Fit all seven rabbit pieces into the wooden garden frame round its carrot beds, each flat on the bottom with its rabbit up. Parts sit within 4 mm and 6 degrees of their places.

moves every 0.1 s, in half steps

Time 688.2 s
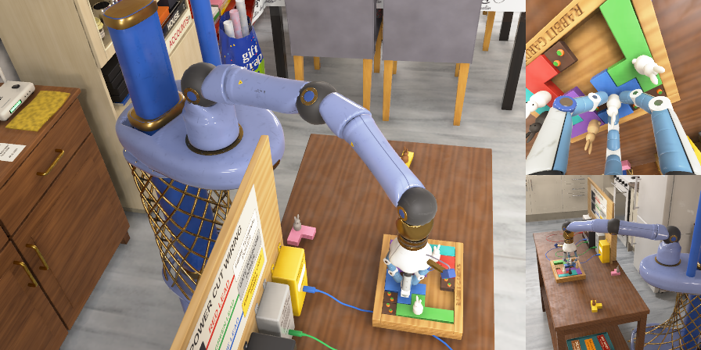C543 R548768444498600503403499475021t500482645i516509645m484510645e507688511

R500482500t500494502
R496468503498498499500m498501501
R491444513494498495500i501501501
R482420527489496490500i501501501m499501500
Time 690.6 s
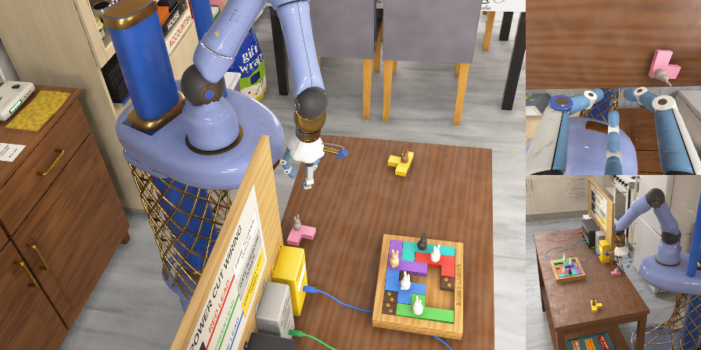C543 R495753522487599511425497434035t500475647i522513647m478513646e487632569

hold
B502495500
B507483500
B514470500
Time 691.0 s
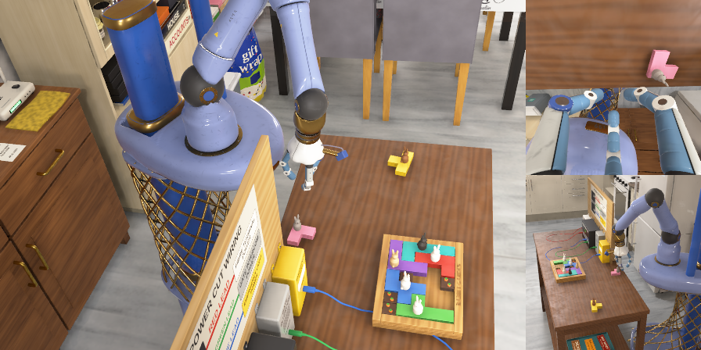C543 R495753520487599510425497434035t500475647i522513647m478513646e486632565

B518461499
B518458499
B515464499
B511476500
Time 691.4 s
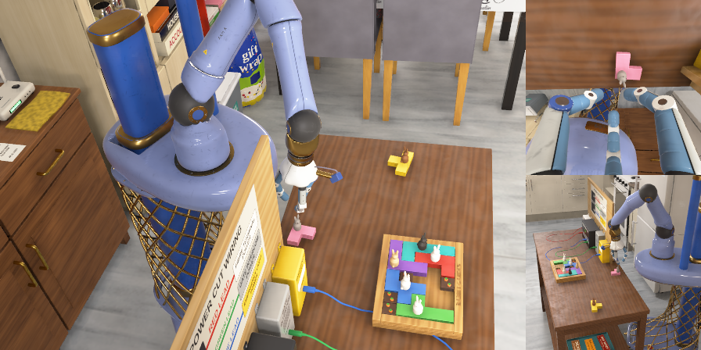C543 R489753501487599511425497434035t500475647i522513647m478513646e481632548

hold
hold
R500498504
hold
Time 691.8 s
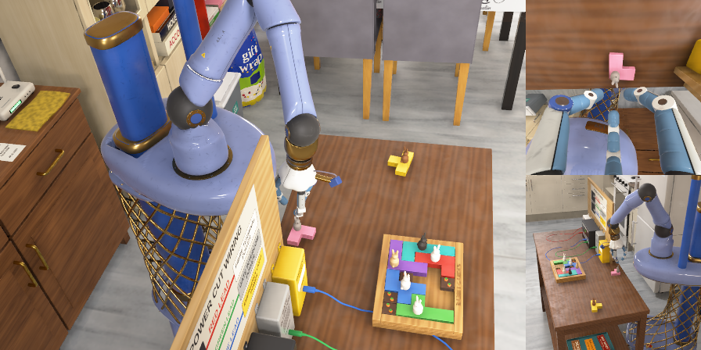C543 R489753499487599511425497434035t500475647i522513647m478513646e481632545

hold
hold
hold
hold
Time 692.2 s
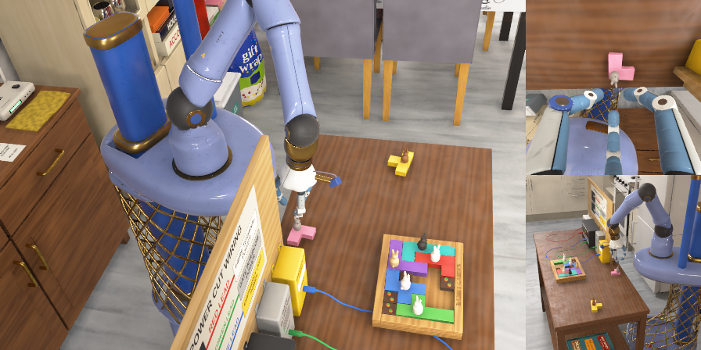C543 R489753499487599511425497434035t500475647i522513647m478513646e481632545

hold
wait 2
R502520501
R503542504
R504558502
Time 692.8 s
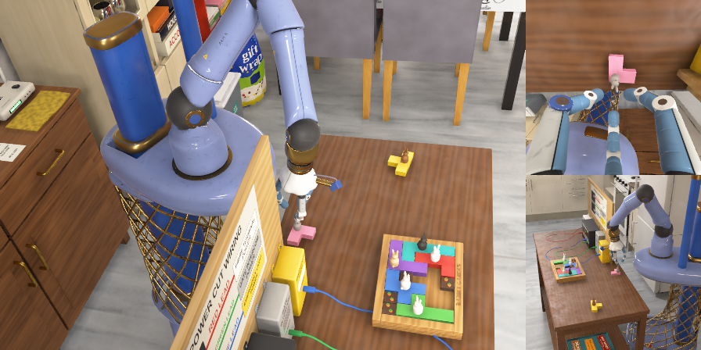C543 R489758499487599511425497434035t500475647i522513647m478513646e484635544

R502564501
R499558502
R497544501500500500500
R497530501
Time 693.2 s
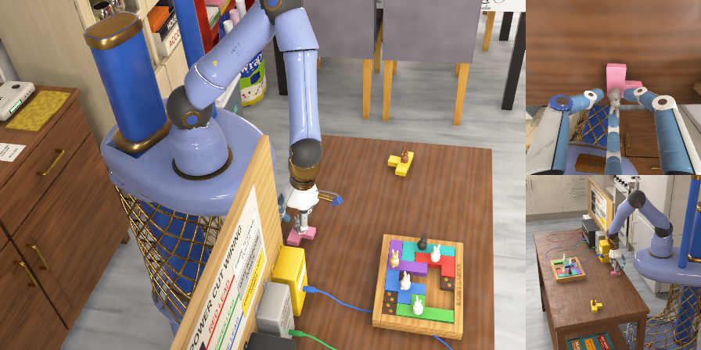C543 R490770499486598511425497434035t500475647i522513647m478513646e493642539

R500516500
R500506500
hold
hold
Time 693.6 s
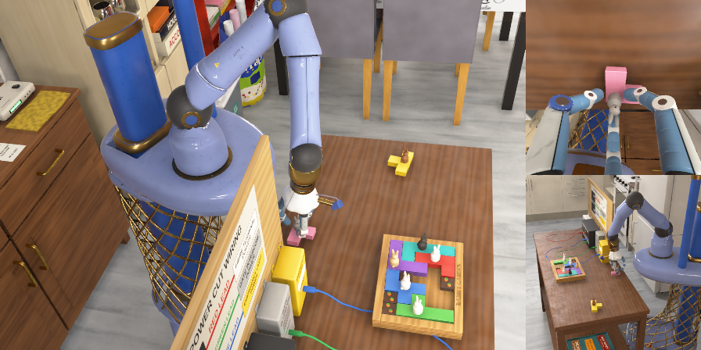C543 R490773499486598511425497434035t500475647i522513646m478513646e494644538

R500500500t500503500i498499500m502498500
Rt500509500i493496500m507496500
Rt500511500i490494500m510494500
Rt500504498i494497498m505497498
Rt500515493i482489490m518489490
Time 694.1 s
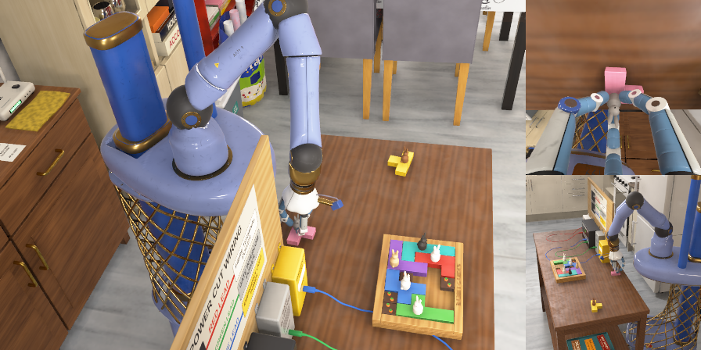C543 R490773499486598511425497434018t500484647i515509647m485509647e494644538

Rt500524486i471483479m528484479
R500498500t500529481i465480470m534481471
R500490500t500529480i465479469m535480470
R500482500
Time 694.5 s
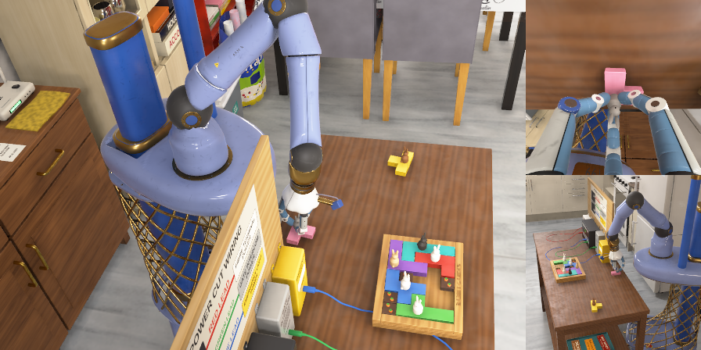C543 R490773499486598511425497434014t500486645i513508645m487508645e493643538

R500470500
R500460500i465479468e478478520
R500462500e478480520
R500470500e482484513
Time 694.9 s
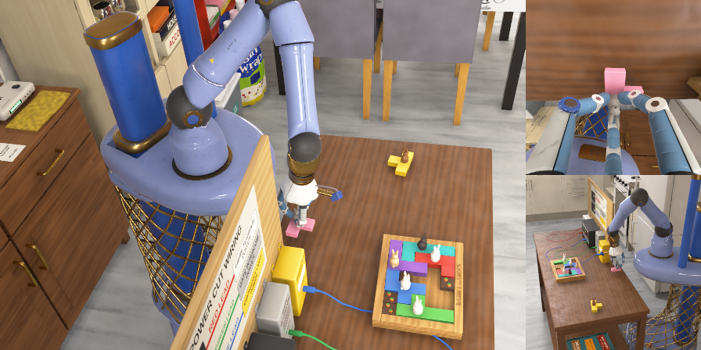C543 R490764499487599511425497434013t500487645i513508645m487508645e489638541

R500482500e489492508
hold
hold
hold
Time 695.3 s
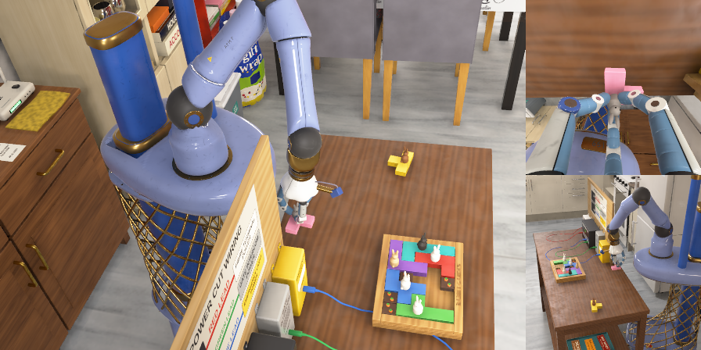C543 R490762499486598511425497434013t500487645i513508645m487508645e487637542

R505484494500494500500
R514464487500484500500
R527442478500470500500
R537428467500456500500
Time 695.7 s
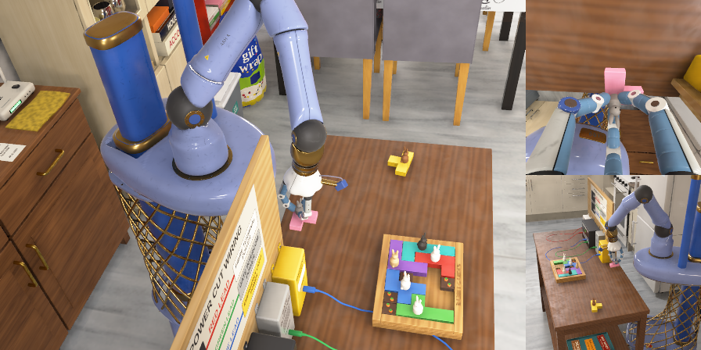C543 R493755496485599509433497425013t500487645i513508645m487508645e483634544

R542442463500448500500
R544464462500446500500
R546482459500444500500
R546496459501444498500
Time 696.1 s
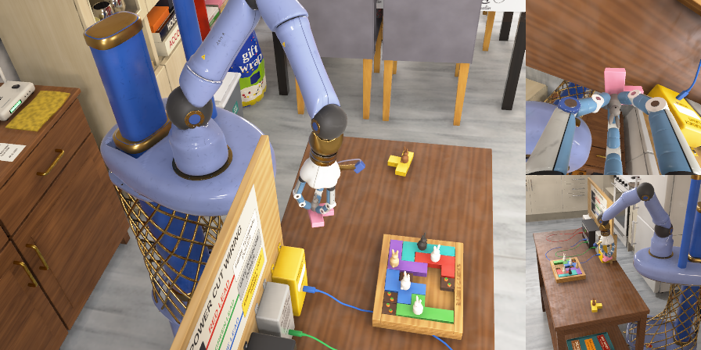C543 R502746488483599503468497405013t500487645i513508645m487508645e482632541

R545500460499446497500e519514481
R545500460499446497500e518514482
R545500460499446497500
R543500459501446498500
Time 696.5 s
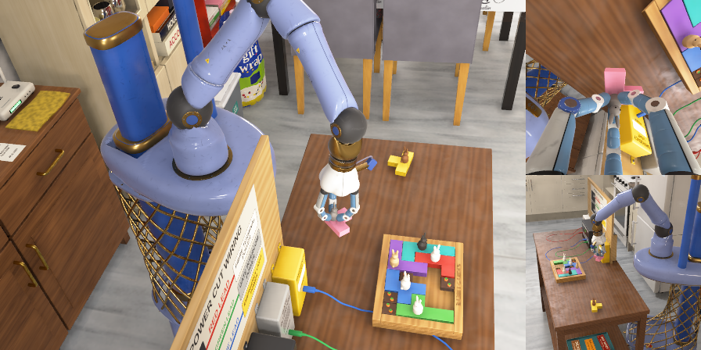C543 R512746479485599496509497400013t500487645i513508645m487508645e486636537

R545500460501444498500
R544500462499444497500
R543498461499446497500
R543498459501446498500
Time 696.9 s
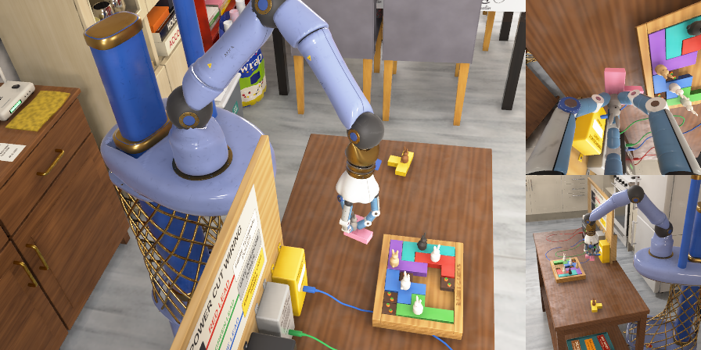C543 R522746470489599491549497413013t500487645i513508645m487508645e489638530

R544500458501446498500
R543500459501446498500
R543500461501446498500
R545500460502446496500e508516466
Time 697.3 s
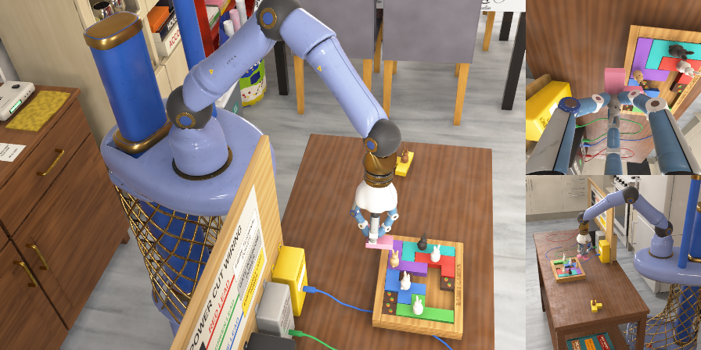C543 R532746461493599488581498441013t500487645i513508645m487508645e491641521

R543500459502444496500
R543500461501444498500
R543500459501446498500
R544500458501446498500
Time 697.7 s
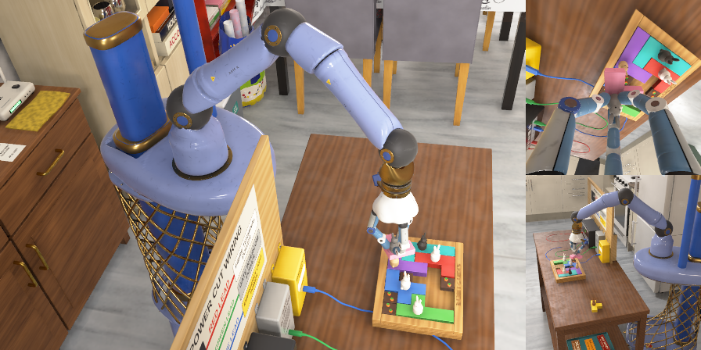C543 R541746454499599488597498474013t500487645i513508645m487508645e493646512

R544500458501444498500
R543500461501446498500
R543500459501446498500
R543500459501446498500
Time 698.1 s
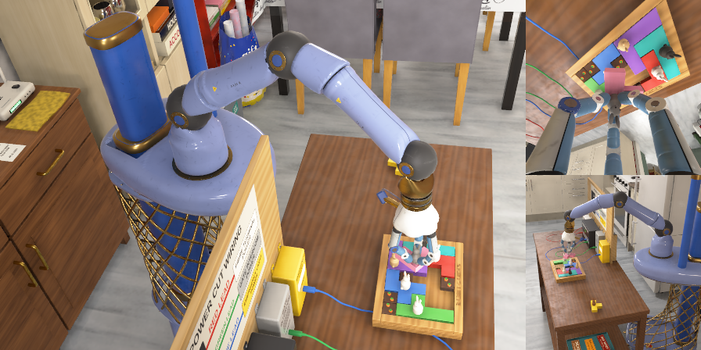C543 R553746444504599490598498521013t500487645i513508645m487508645e495654502

R544500458501446498500
R543502459501446498500
R543508461501448498500
R539512464501452498500t500528481i465478467m534481471
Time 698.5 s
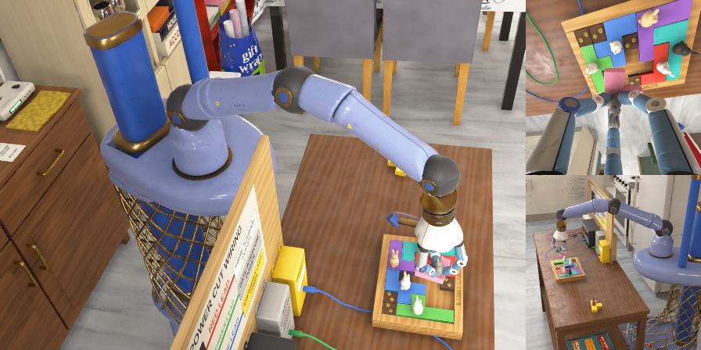C543 R561746436507599493584497554013t500487645i513508645m487508645e497668490

R530512473501464498500
R518508482499478497500
R508504493498490499500
hold
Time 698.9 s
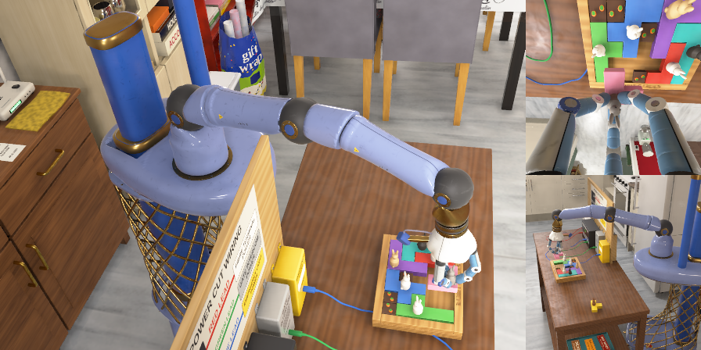C543 R567748431509599495569497573013t500487645i514508645m488508645e498681485

hold
hold
R500498500501500498500
hold
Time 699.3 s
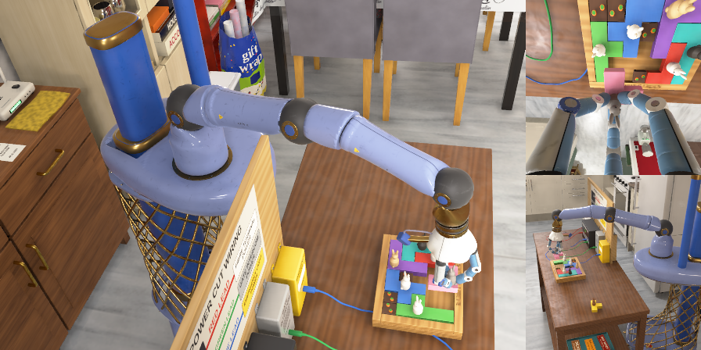C543 R567748431509599495569497573013t500487645i514508645m488508645e498680485

hold
hold
R500510500500502500500
R501524498502504501500
